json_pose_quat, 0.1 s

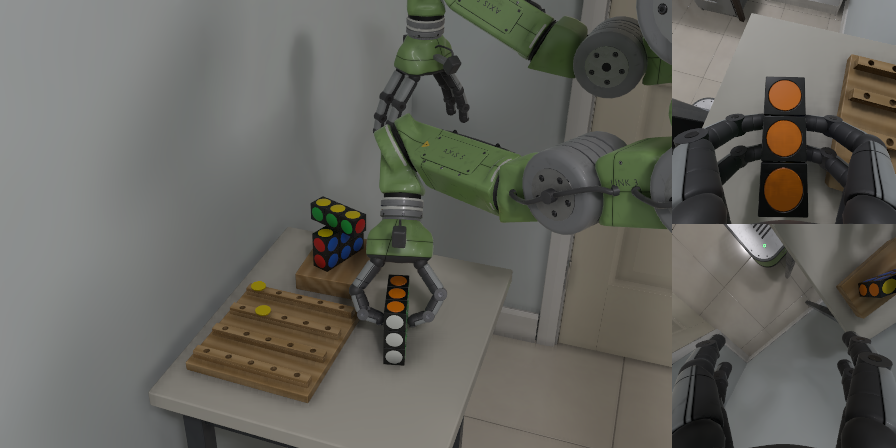R 460 -260 966, 0 0 -100, 65 76 0, 126, tips 18 -74 147, 18 74 147, -18 74 147, -18 -74 147. L 396 99 817, -13 55 -83, 98 22 0, 31, tips 18 23 131, 18 -23 131, -18 -25 131, -18 25 131. Base. Camera 156 949 1518, 31 -80 -52, -94 -35 -2
{"right": {"position": [0.460, -0.260, 0.966], "rotation": [0.001, 0.349, 0.937, 0.001], "gripper": 0.126, "thumb": [0.018, -0.074, 0.147], "index": [0.018, 0.074, 0.147], "middle": [-0.018, 0.074, 0.147], "ring": [-0.018, -0.074, 0.147]}, "left": {"position": [0.396, 0.099, 0.817], "rotation": [0.231, -0.598, -0.745, -0.182], "gripper": 0.031, "thumb": [0.018, 0.023, 0.131], "index": [0.018, -0.023, 0.131], "middle": [-0.018, -0.025, 0.131], "ring": [-0.018, 0.025, 0.131]}, "base": [0.000, 0.000, 0.000]}

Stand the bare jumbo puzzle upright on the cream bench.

{"left": {"position": [0.395, 0.100, 0.816], "gripper": 0.027, "thumb": [0.018, 0.024, 0.131], "index": [0.018, -0.019, 0.131], "middle": [-0.018, -0.020, 0.131], "ring": [-0.018, 0.020, 0.131]}}
